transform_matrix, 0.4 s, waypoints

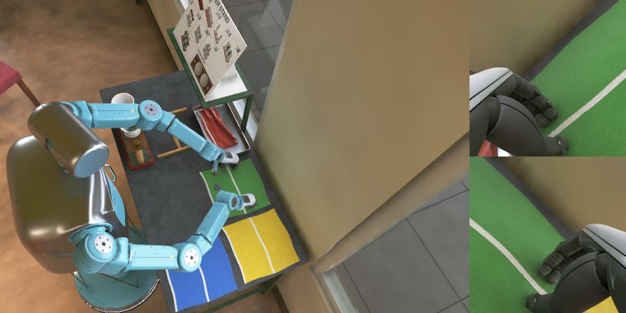R 620 -127 15, 1 0 -100, 100 0 1, 26, tips 16 26 125, 21 66 126, 4 67 126. L 629 70 16, -2 0 -100, -100 0 2, 24, tips 16 -27 124, 21 -67 126, 4 -66 125. Base. Camera 203 -610 1500, 28 42 -86, 92 -39 10
right matrix: -0.003 1.000 0.009 0.620 1.000 0.003 0.000 -0.127 0.000 0.009 -1.000 0.015; gripper: 0.026; thumb: 0.016 0.026 0.125; index: 0.021 0.066 0.126; middle: 0.004 0.067 0.126
left matrix: 0.002 -1.000 -0.017 0.629 -1.000 -0.002 -0.001 0.070 0.000 0.017 -1.000 0.016; gripper: 0.024; thumb: 0.016 -0.027 0.124; index: 0.021 -0.067 0.126; middle: 0.004 -0.066 0.125
base: 0.000 0.000 0.000

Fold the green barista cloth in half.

right matrix: -0.003 1.000 0.020 0.619 1.000 0.003 0.002 -0.127 0.002 0.020 -1.000 0.011; gripper: 0.015; thumb: 0.015 0.028 0.125; index: 0.021 0.057 0.126; middle: 0.004 0.058 0.125
left matrix: 0.003 -1.000 -0.013 0.628 -1.000 -0.003 -0.002 0.070 0.002 0.013 -1.000 0.012; gripper: 0.013; thumb: 0.015 -0.034 0.124; index: 0.021 -0.064 0.125; middle: 0.004 -0.058 0.125
